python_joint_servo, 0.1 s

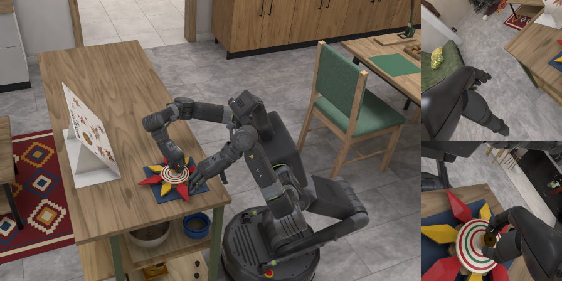R joints 116 20 -70 79 125 -96 -62, 517 -13 852, 0 1 -100, -64 77 1, 27, tips 15 24 125, 24 65 126, 6 67 126, -10 40 66, -22 39 59. L joints 164 60 -82 95 100 -110 37, 459 328 1083, 0 0 -100, -100 0 0, 96, tips 15 12 123, 21 -106 124, 4 -106 125, -13 -107 122, -28 -104 102. Torso joints 64. Base. Camera 719 1315 2103, -20 -75 -63, -98 21 5
right.servo_j([2.030, 0.352, -1.224, 1.370, 2.176, -1.669, -1.084])
right.gripper.move(0.027)
right.move_thumb(0.015, 0.024, 0.125)
right.move_index(0.024, 0.065, 0.126)
right.move_middle(0.006, 0.067, 0.126)
right.move_ring(-0.010, 0.040, 0.066)
right.move_little(-0.022, 0.039, 0.059)
left.servo_j([2.865, 1.049, -1.427, 1.661, 1.741, -1.922, 0.653])
left.gripper.move(0.096)
left.move_thumb(0.015, 0.012, 0.123)
left.move_index(0.021, -0.106, 0.124)
left.move_middle(0.004, -0.106, 0.125)
left.move_ring(-0.013, -0.107, 0.122)
left.move_little(-0.028, -0.104, 0.102)
torso.move(0.064)
base.move(0.000, 0.000, 0.000)

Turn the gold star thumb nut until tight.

right.servo_j([2.037, 0.412, -1.236, 1.462, 2.132, -1.553, -0.895])
right.gripper.move(0.010)
right.move_thumb(0.016, 0.037, 0.122)
right.move_index(0.023, 0.062, 0.124)
right.move_middle(0.006, 0.061, 0.124)
right.move_ring(-0.010, 0.040, 0.063)
right.move_little(-0.021, 0.039, 0.057)
left.servo_j([2.865, 1.048, -1.427, 1.661, 1.741, -1.922, 0.654])
